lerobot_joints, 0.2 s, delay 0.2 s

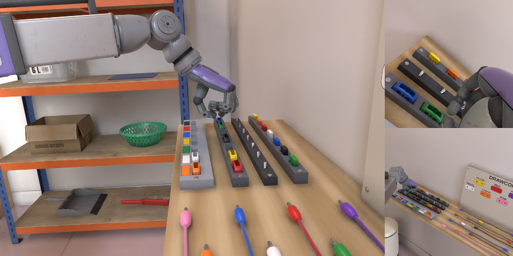R joints -38 93 140 -17 -60 29, 645 420 37, 0 0 -100, 97 23 0, 0, tips 18 38 104, 19 56 103, 6 36 87, -9 32 79, -18 32 70. Torso joints 501. Base. Camera 740 -242 212, -22 94 -28, 98 21 -5
{"j1.pos": -37.7, "j2.pos": 93.5, "j3.pos": 139.7, "j4.pos": -16.6, "j5.pos": -60.0, "j6.pos": 28.5, "grip.pos": 0, "thumb_x.pos": 17.5, "thumb_y.pos": 38.3, "thumb_z.pos": 103.9, "index_x.pos": 19.2, "index_y.pos": 56.5, "index_z.pos": 103.4, "middle_x.pos": 6.1, "middle_y.pos": 36.0, "middle_z.pos": 86.5, "ring_x.pos": -8.6, "ring_y.pos": 31.6, "ring_z.pos": 78.6, "little_x.pos": -18.0, "little_y.pos": 32.5, "little_z.pos": 70.0, "t1.pos": 500.9, "forward.pos": 0.0, "left.pos": 0.0, "turn_left.pos": 0.0}

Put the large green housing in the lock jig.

{"j1.pos": -38.6, "j2.pos": 93.2, "j3.pos": 151.4, "j4.pos": -17.2, "j5.pos": -60.0, "j6.pos": 29.6, "grip.pos": 3, "thumb_x.pos": 17.5, "thumb_y.pos": 31.8, "thumb_z.pos": 104.5, "index_x.pos": 17.7, "index_y.pos": 63.4, "index_z.pos": 104.3, "middle_x.pos": 5.8, "middle_y.pos": 36.4, "middle_z.pos": 86.4, "ring_x.pos": -8.8, "ring_y.pos": 30.9, "ring_z.pos": 77.6, "little_x.pos": -17.7, "little_y.pos": 32.6, "little_z.pos": 70.4, "t1.pos": 500.9, "forward.pos": 0.1, "left.pos": 0.0, "turn_left.pos": 0.0}
